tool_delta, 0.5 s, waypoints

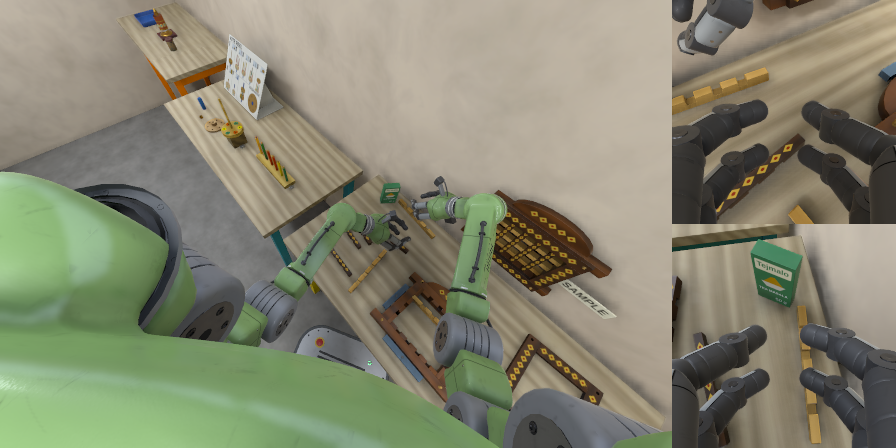R 285 681 461, -28 76 59, 87 -6 48, 23, tips 18 -19 147, 18 19 147, -18 19 147, -18 -19 147. L 219 730 368, 81 58 7, 8 0 -100, 23, tips 18 20 147, 18 -19 146, -18 -19 147, -18 19 147. Base. Camera 836, 0 87 49, 100 0 0

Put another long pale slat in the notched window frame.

R445534603496487498501t500500500i500500500m500500500r500500500 L500500500500500500499t500500500i500501500m500500500r500500500 B500500500
